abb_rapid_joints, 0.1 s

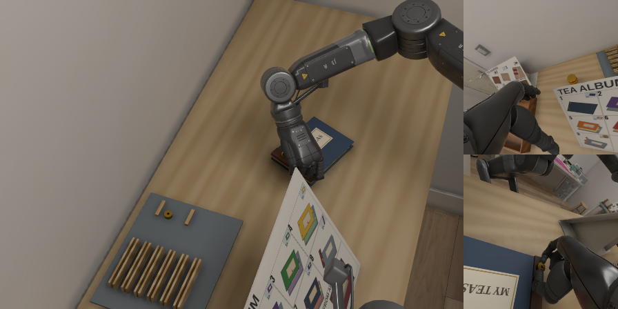R joints 89 70 -101 79 -53 84 71, 403 -404 22, -1 0 -100, -37 93 0, 5, tips 18 32 107, 19 59 108, 7 45 63, -10 43 56, -22 42 51. L joints 91 27 -45 86 51 -106 38, 588 171 318, 0 0 -100, -100 0 0, 96, tips 15 12 123, 21 -106 124, 4 -106 125, -13 -107 122, -28 -104 102. Torso joints 244. Base. Camera 649 405 1116, -6 -63 -78, -99 13 -2
T_ROB_R: MoveAbsJ [89.4,69.7,-101.3,79.5,-52.8,84.0,70.9], vmax, fine, tool0;
T_ROB_R: g_MoveTo 5.0;
T_ROB_R: Set_thumb [17.6,32.2,106.6];
T_ROB_R: Set_index [18.7,59.5,107.8];
T_ROB_R: Set_middle [6.6,44.9,63.0];
T_ROB_R: Set_ring [-9.9,42.9,56.1];
T_ROB_R: Set_little [-22.0,42.0,50.5];
T_ROB_L: MoveAbsJ [90.5,26.7,-44.7,85.9,50.5,-106.5,38.5], vmax, fine, tool0;
T_ROB_L: g_MoveTo 96.0;
T_ROB_L: Set_thumb [15.1,12.0,123.1];
T_ROB_L: Set_index [21.1,-105.7,124.2];
T_ROB_L: Set_middle [4.0,-106.2,125.3];
T_ROB_L: Set_ring [-12.5,-106.9,121.5];
T_ROB_L: Set_little [-28.1,-104.4,102.2];
Set_torso [243.5];
Set_base [0.0,0.0,0.0];

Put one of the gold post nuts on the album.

T_ROB_R: MoveAbsJ [88.0,77.9,-100.2,87.4,-51.5,68.3,90.0], vmax, fine, tool0;
T_ROB_R: g_MoveTo 0.0;
T_ROB_R: Set_thumb [17.7,38.1,103.0];
T_ROB_R: Set_index [20.1,50.8,103.2];
T_ROB_R: Set_middle [6.6,45.0,63.0];
T_ROB_R: Set_ring [-10.0,43.1,56.1];
T_ROB_R: Set_little [-21.6,42.0,50.4];
T_ROB_L: MoveAbsJ [90.5,26.7,-44.7,85.9,50.5,-106.4,38.4], vmax, fine, tool0;
Set_base [-0.1,0.3,0.0];
